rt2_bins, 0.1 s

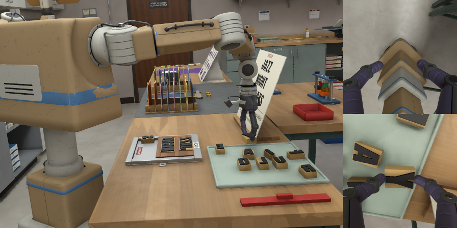R 422 -488 65, 1 0 -100, 74 67 0, 45, tips 0 -31 146, 0 31 146. L 299 298 117, 0 1 -100, 71 -70 0, 56, tips 0 37 146, 0 -36 147. Base. Camera -759 -905 467, 82 51 -25, 52 -86 -6

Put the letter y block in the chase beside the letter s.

0 125 140 129 128 129 163 194 128 128 128 128 128 128 128 128 128 128 128 128 142 128 128 128 128 128 128 128 128 128
